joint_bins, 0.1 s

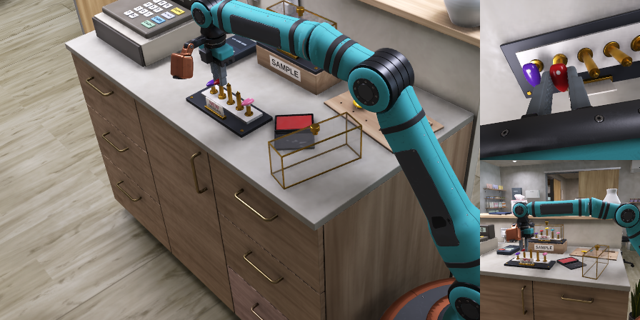R joints -36 28 64 0 88 -82, 769 511 943, 0 0 -100, -88 -47 0, 21. Base. Camera -875 661 1971, 77 -8 -63, -19 -98 -10

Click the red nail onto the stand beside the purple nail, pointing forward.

128 128 128 128 128 128 0 128 128 128
